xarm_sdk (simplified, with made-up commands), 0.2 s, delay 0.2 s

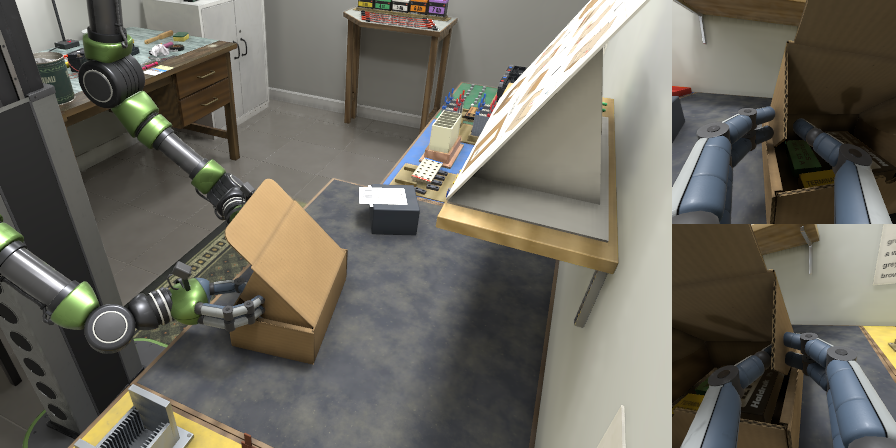R 498 -76 112, 95 32 4, 32 -95 0, 0, tips 0 -8 144, 12 6 145, -12 7 143. L 467 133 109, 99 -9 4, -9 -100 0, 20, tips 0 19 145, 12 -18 146, -12 -18 145. Base. Camera 833 -593 691, -29 77 -57, 93 37 3
right.set_servo_cartesian([497.8, -75.9, 112.3, -2.3, -87.5, -159.2])
right.set_gripper_position(0)
right.move_thumb(0.0, -8.1, 144.1)
right.move_index(11.5, 6.4, 144.6)
right.move_middle(-11.5, 6.6, 142.9)
left.set_servo_cartesian([467.0, 132.7, 109.1, -0.5, -88.0, 175.1])
left.set_gripper_position(133)
left.move_thumb(0.0, 18.7, 144.6)
left.move_index(11.5, -18.1, 146.0)
left.move_middle(-11.5, -18.2, 145.1)
base.move(0.0, 0.0, 0.0)

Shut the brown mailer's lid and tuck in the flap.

right.set_servo_cartesian([498.4, -74.5, 111.5, 0.9, -87.7, -162.1])
right.move_thumb(0.0, 10.3, 133.5)
right.move_index(11.5, -10.2, 137.8)
right.move_middle(-11.5, -3.1, 137.8)
left.set_servo_cartesian([416.9, 133.9, 123.1, 42.5, -89.7, 131.6])
left.set_gripper_position(179)
left.move_thumb(0.0, 21.3, 145.6)
left.move_index(11.5, -22.1, 147.0)
left.move_middle(-11.5, -21.9, 146.7)
base.move(-0.1, 0.1, 0.0)
